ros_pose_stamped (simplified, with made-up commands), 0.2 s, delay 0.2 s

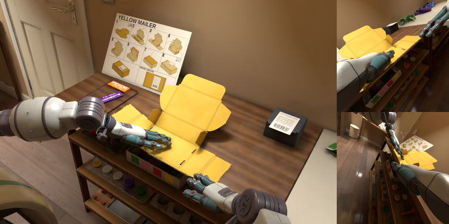R 586 -287 836, 7 12 -99, 50 85 14, 35, tips 73 128 91, 37 178 119, 7 190 126. L 647 46 823, -3 -18 -98, -90 44 -5, 36, tips 73 -128 92, 38 -177 119, 6 -192 123. Base. Camera 57 -507 1624, 66 47 -59, 59 -81 1
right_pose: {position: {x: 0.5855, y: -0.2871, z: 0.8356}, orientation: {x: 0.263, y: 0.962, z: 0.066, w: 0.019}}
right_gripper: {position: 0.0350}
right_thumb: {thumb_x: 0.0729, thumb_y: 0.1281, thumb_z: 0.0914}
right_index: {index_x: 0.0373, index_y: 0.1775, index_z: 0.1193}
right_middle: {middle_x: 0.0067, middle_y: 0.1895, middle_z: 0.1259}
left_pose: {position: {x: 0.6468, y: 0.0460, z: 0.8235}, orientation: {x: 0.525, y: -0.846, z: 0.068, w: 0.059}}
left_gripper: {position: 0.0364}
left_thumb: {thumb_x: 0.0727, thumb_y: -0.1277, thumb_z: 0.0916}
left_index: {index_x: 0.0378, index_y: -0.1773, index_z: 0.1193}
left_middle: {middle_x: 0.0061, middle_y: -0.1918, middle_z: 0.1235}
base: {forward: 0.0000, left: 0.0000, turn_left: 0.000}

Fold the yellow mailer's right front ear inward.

right_pose: {position: {x: 0.5682, y: -0.2519, z: 0.8132}, orientation: {x: 0.262, y: 0.963, z: 0.065, w: 0.015}}
right_thumb: {thumb_x: 0.0728, thumb_y: 0.1284, thumb_z: 0.0916}
right_index: {index_x: 0.0375, index_y: 0.1776, index_z: 0.1193}
right_middle: {middle_x: 0.0067, middle_y: 0.1895, middle_z: 0.1260}
left_pose: {position: {x: 0.6443, y: 0.0473, z: 0.8142}, orientation: {x: 0.527, y: -0.845, z: 0.042, w: 0.080}}
left_gripper: {position: 0.0214}
left_thumb: {thumb_x: 0.0733, thumb_y: -0.1280, thumb_z: 0.0915}
left_index: {index_x: 0.0377, index_y: -0.1772, index_z: 0.1195}
left_middle: {middle_x: 0.0040, middle_y: -0.1735, middle_z: 0.1408}
